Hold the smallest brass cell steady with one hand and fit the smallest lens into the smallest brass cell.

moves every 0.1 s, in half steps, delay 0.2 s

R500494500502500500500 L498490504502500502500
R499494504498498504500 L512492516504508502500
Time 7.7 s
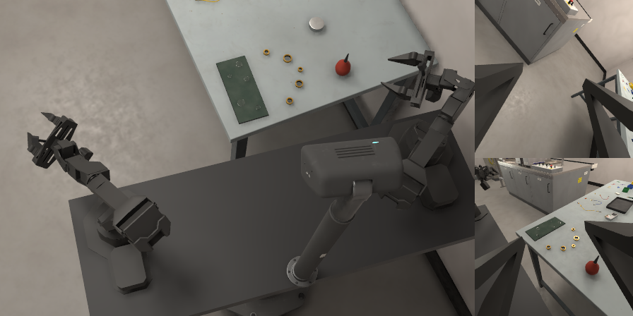C567 R612855460411531533528480594066 L375885431437535569559462572066

R497496510495496511500 L536496535506518503500
R496498518488492517500 L564500555510532501500
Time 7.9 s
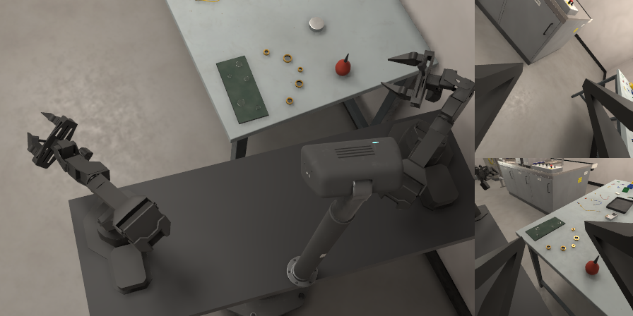C567 R612855460411531533528480594066 L376885432437534570559463572066

R493504523481490520500 L586506569510542501496
R492508529475492521500 L596506573508546501500
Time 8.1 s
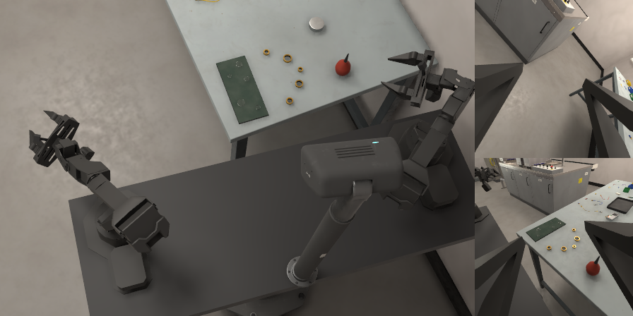C567 R611854461409528529526484595066 L381885436444532576566461564066

R490512533473494523500 L602506572505548505500
R487514537473498523500 L600502569505550505500
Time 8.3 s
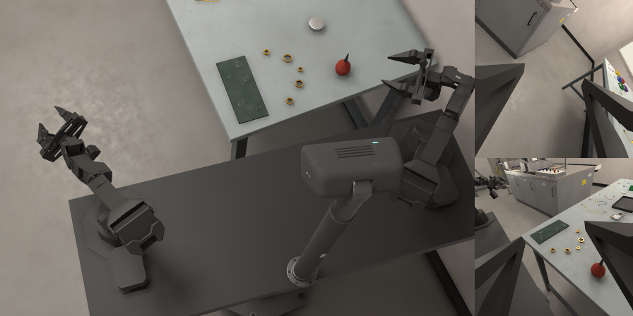C567 R611855462407525526524490596066 L387886441452531582572460557062

R485516540473500523500 L598496569505550505500
R481520542473504521500 L594494567505550505500
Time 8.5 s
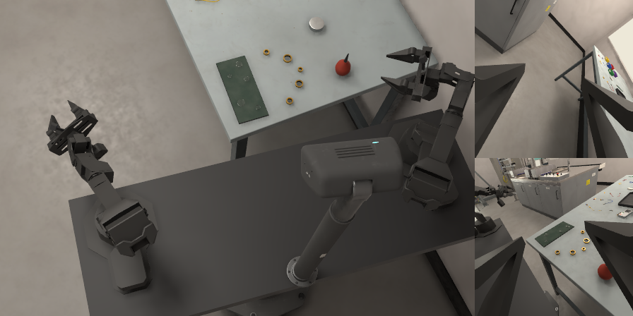C567 R610856466405521523523500597066 L397887448466529589581461544062

R479524542473506521497 L595494565503550506497
R475528541471508519500 L593492564503550508500
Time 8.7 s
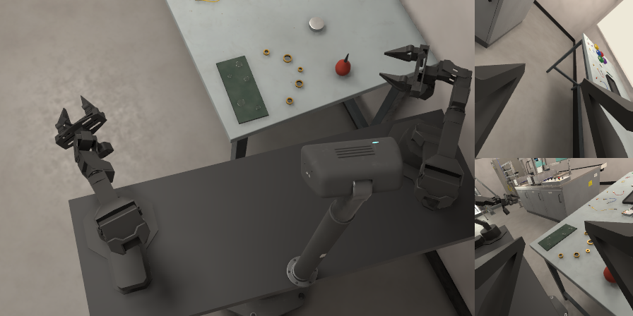C567 R609858468404518522524507597066 L403888451475529592585461536062

R473532541472508517500 L593494562501550508497
R471536541470510512500 L591494560499550508500
